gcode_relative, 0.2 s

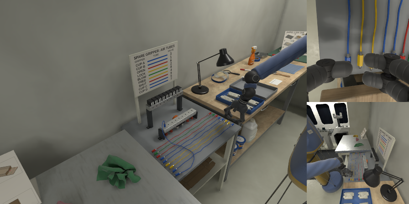R 570 -417 72, 26 1 -96, 96 -11 26, 14, tips 0 -19 159, 15 17 160, -15 18 160. Base. Camera 175 685 941, 63 -55 -54, -69 -72 -7

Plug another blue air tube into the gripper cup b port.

G91 G1 X-2.7 Y-4.3 Z-22.6 A-0.6 B0.8 C0.1 S14.5
